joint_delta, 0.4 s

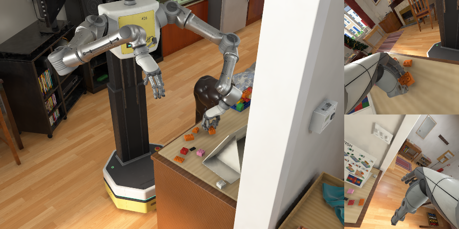R joints 71 59 -40 99 -117 91 -133, 660 -201 456, 0 0 -100, 100 0 0, 104, tips 9 -10 133, 25 112 135, 7 113 135, -11 113 131. L joints 54 45 -72 83 108 -59 -77, 593 172 55, 0 1 -100, 34 94 1, 26, tips 15 -28 134, 26 -70 135, 7 -70 135, -11 -44 69. Torso joints 901. Base. Camera 1774 -792 1187, -70 43 -57, 53 85 -2

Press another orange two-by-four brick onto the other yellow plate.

L512586518558554400390484t504466487i498517494m499519492r500500496 B500500500
